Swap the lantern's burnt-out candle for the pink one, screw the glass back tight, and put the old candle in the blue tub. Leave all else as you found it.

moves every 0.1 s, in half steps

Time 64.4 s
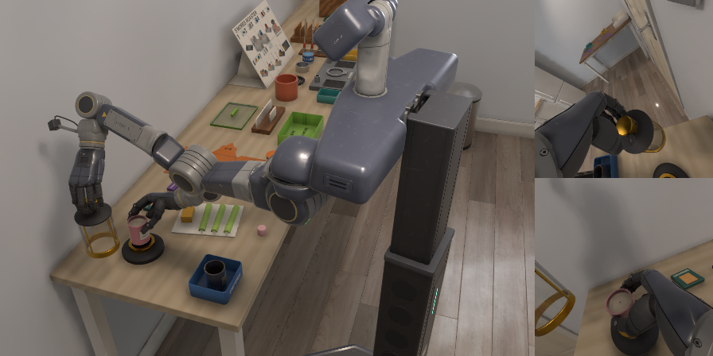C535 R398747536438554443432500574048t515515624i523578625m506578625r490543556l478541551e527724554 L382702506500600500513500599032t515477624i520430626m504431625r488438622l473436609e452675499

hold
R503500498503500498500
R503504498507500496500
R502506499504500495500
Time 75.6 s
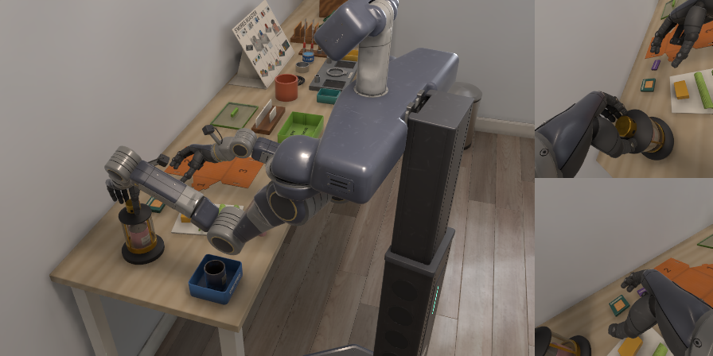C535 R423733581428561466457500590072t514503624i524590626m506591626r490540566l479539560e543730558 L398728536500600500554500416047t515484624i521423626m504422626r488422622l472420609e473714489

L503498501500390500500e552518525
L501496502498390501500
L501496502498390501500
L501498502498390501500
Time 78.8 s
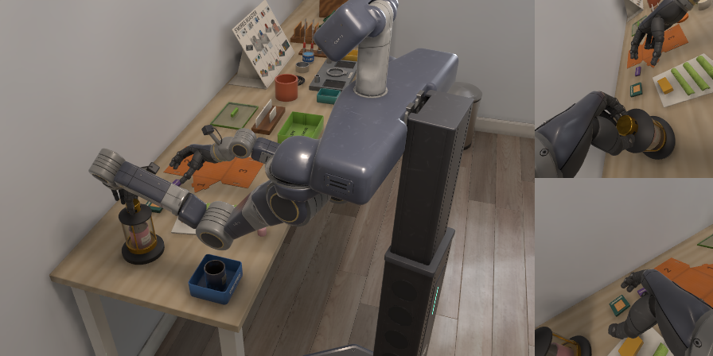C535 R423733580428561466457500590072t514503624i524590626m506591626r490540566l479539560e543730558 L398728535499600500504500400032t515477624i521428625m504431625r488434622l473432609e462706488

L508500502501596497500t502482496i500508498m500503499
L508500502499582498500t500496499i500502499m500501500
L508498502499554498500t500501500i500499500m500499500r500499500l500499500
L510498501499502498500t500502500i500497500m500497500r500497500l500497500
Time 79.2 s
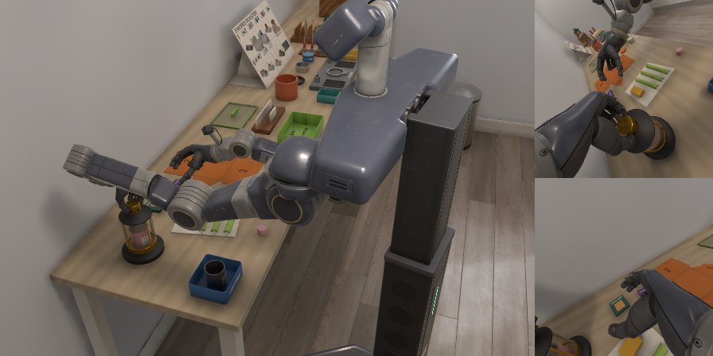C535 R423733580428561466457500590072t514503624i524590626m506591626r490540566l479539560e543730558 L398728536499600500448500414035t515479624i521428625m504431625r488434622l473432609e450690487

L509498499499454498500t500502500i500496500m500495500r500496500l500496500
L506500499500424500500t501504499i500494500m500494500r500493500l500493500e556578509
L503500498500408500500i500497500m500495500r500491500l500491500
L503500498500398500500t501503500
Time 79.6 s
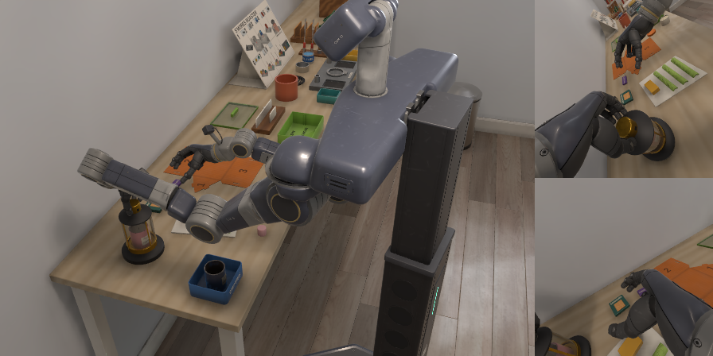C535 R423733581428561466457500590072t514503624i524590626m506591626r490540566l479539560e543731558 L398728536499600500496500400045t515484624i521423625m504424625r488426622l473424609e461705488

L503498501500394500500t500501500
L502498499500392500500
L502496499500390500500t500499500
L503496501500390500500e552516525
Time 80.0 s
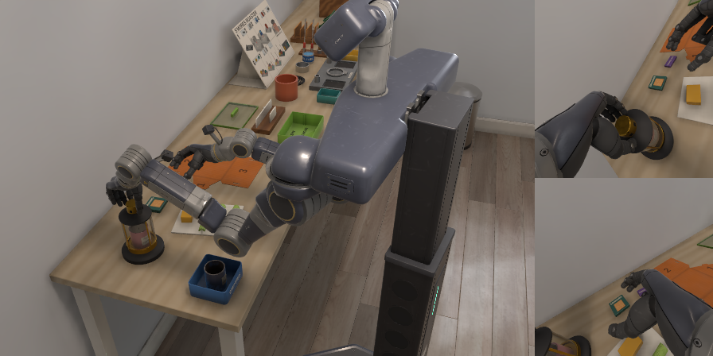C535 R423733581428561466457500590072t514503624i524590626m506591626r490540566l479539560e543731558 L398728536500600500570500429047t515485624i521423625m504423625r488422622l473421609e476716490

L503498501500390500500
L501498502500390500500
L500498500498390501500
L500498500498390501500
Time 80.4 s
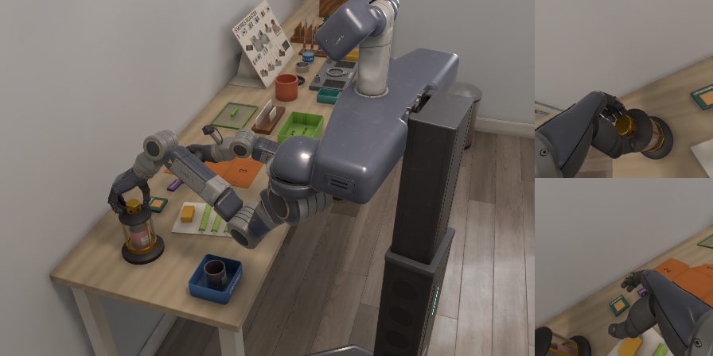C535 R423733581428561466457500590072t514503624i524590626m506591626r490540566l479539560e543730558 L398728536500600501600500493046t515484624i521423625m504423625r488422622l473421609e482714497

L502498499498390501500
L502496499499394498500
L502496499499398498500t500499500i500501500m500501500r500502500l500501500
L501496497498410501500t500490500i500509500m500504500r500505500l500504500
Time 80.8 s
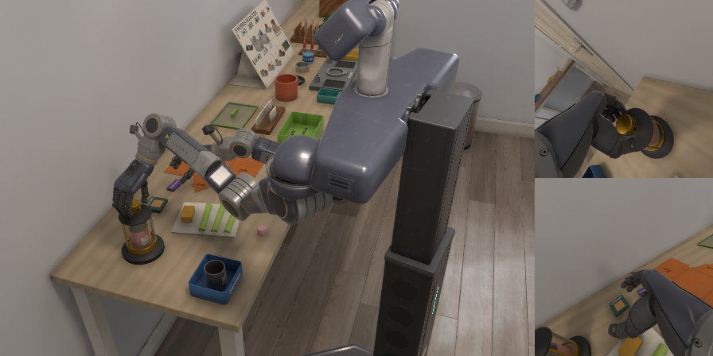C535 R423733581428561466457500590072t514503624i524590626m506591626r490540566l479539560e543730558 L398728536500600500567500574046t515484624i521423625m504423625r488423622l473421609e476699508

L502496496498428501500i500509500r500505500l500504500
L502498496500456500500t500496500i500499500m500504500r500506500l500504500
L503498498502482499500t500502500m500504500r500505500l500504500
Lm500504500l500504500
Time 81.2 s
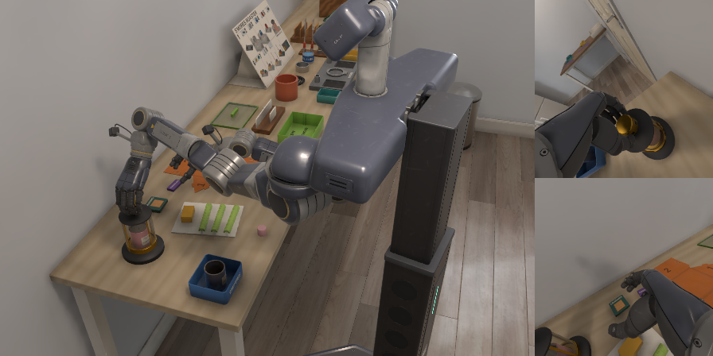C535 R423733581428561466457500590072t514503624i524590626m506591626r490540566l479539560e543730558 L398728536500600500536500593037t515478624i521425625m504428625r488430622l472426609e469686511

L503498498t500499500i500501500m501500500l500503500
Lt502482496i500510499m501503499
Lt503468489i499518496m500508497
Lt504465487i499520495m500510497
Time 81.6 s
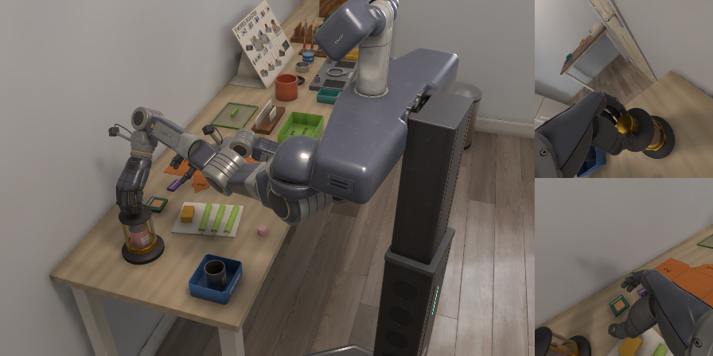C535 R423733581428561466457500590072t514503624i524590626m506591626r490540566l479539560e543730558 L398728536500600500536500593033t515475624i521427625m504428625r488431622l472429609e469686511

L501500497t504465486i499521494m500512496r500501500l500501500
L500500496i499522494r500502500l500502500
Lt504466487
Lt504467487
Lt503470489i500520495m501511497
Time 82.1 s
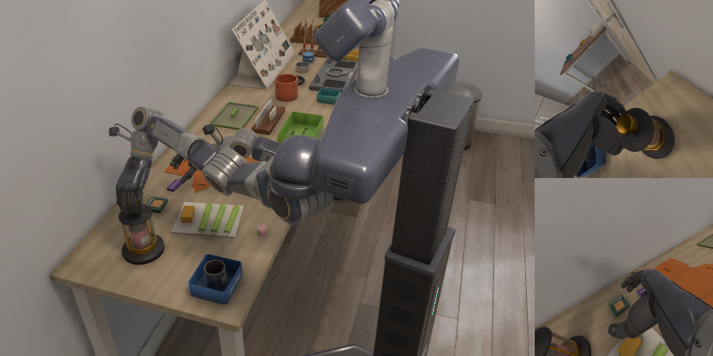C535 R423733581428561466457500590072t514503624i524590626m506591626r490540566l479539560e543730558 L398728536500600500537500593031t515474624i520427625m503429625r488433622l472431609e468685511

L500500496500508500500t504465486i500522494m501512497
L500500496500530500500t505461483i500524493m501513496
L501500497501554502500t505460482i499524493
L501500497501576502500
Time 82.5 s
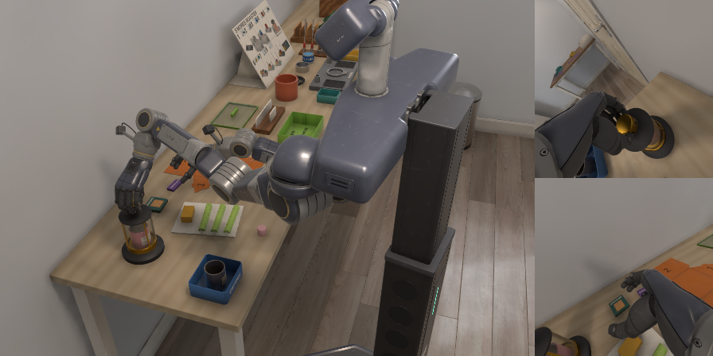C535 R423733581428561466457500590072t514503624i524590626m506591626r490540566l479539560e543730558 L398728536500600500555500583031t513474624i522427625m503429625r488433622l472431609e473694510

L501502497500590500500t507460482
L501502497500598500500
L499502498500604500500
L499502498500606500500
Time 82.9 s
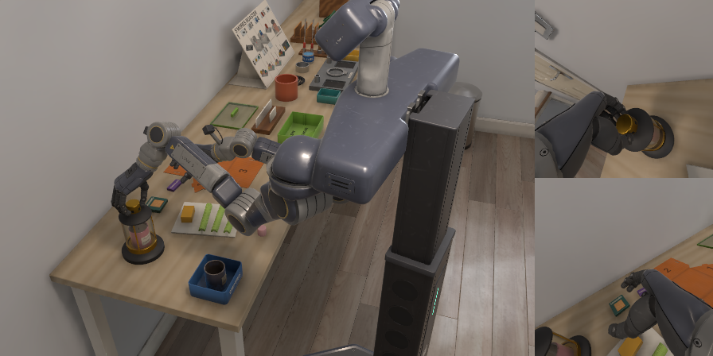C535 R423733580428561466457500590072t514503624i524590626m506591626r490540566l479539560e543730558 L398728536501600500596499526031t514474624i521427625m503429625r488433622l472431609e481711501

L500502500501606502500
L500502500501606502500
L499502503500606500500
L499502503502606499500e464490482
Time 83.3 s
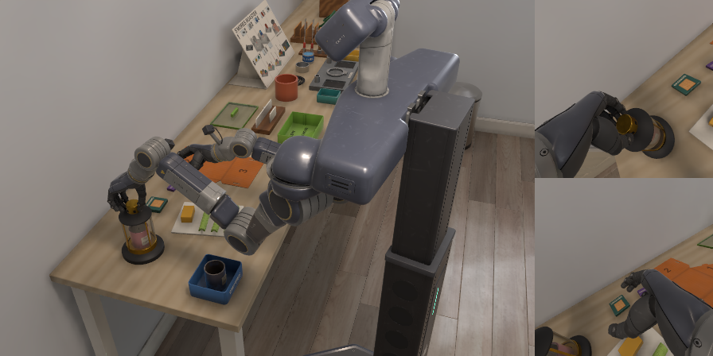C535 R423733580428561466457500590072t514503624i524590626m506591626r490540566l479539560e543730558 L398728535500600499587500450031t514474624i521427625m503429625r488433622l472431609e479717492

L502502503502606499500
L502502503502606499500
L503502505502606499500
L503500505502598499500
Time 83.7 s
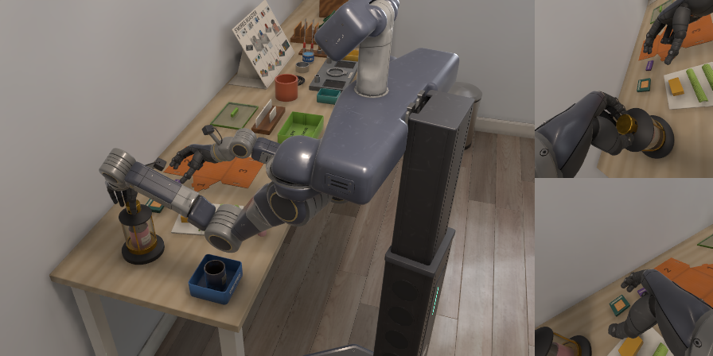C535 R423733580428561466457500590072t514503624i524590626m506591626r490540566l479539560e543730558 L398729535500600499526500403031t514474624i521427625m503429625r488433622l472431609e467710489

L505500504502590499500
L506500506500580500500
L508500505500570500500
L509500504501562497500
